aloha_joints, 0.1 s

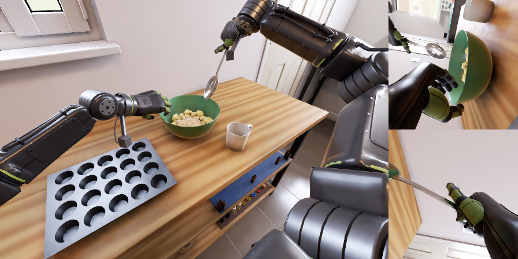R joints 140 67 -119 86 56 -64 -7, 557 -561 301, 24 -77 -60, 97 21 12, 0, tips 65 96 80, 23 47 61, 5 46 58, -12 43 52, -29 47 59. L joints 85 2 -75 69 86 -39 -52, 567 -211 119, 57 -35 -74, 26 94 -24, 34, tips 14 -22 125, 21 -71 126, 4 -72 125, -13 -72 122, -28 -74 109. Torso joints 282. Base. Head -34 39. Camera 94 -51 442, 64 -43 -63, -56 -83 0
[1.478, 0.031, -1.314, 1.210, 1.505, -0.674, -0.902, 0.35, 0.014, -0.022, 0.125, 0.021, -0.071, 0.126, 0.004, -0.072, 0.125, -0.013, -0.072, 0.122, -0.028, -0.074, 0.109, 2.440, 1.168, -2.081, 1.509, 0.981, -1.118, -0.115, 0.00, 0.065, 0.096, 0.080, 0.023, 0.047, 0.061, 0.005, 0.046, 0.058, -0.012, 0.043, 0.052, -0.029, 0.047, 0.059, 0.282, 0.000, 0.000, 0.000, -0.592, 0.680]

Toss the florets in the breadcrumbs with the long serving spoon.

[1.478, 0.035, -1.312, 1.212, 1.507, -0.677, -0.906, 0.36, 0.015, -0.023, 0.125, 0.021, -0.071, 0.126, 0.003, -0.072, 0.125, -0.013, -0.071, 0.122, -0.027, -0.074, 0.109, 2.442, 1.166, -2.079, 1.511, 0.984, -1.123, -0.114, 0.00, 0.064, 0.095, 0.079, 0.023, 0.047, 0.059, 0.005, 0.047, 0.055, -0.012, 0.045, 0.051, -0.029, 0.047, 0.058, 0.282, 0.000, 0.000, 0.000, -0.592, 0.680]
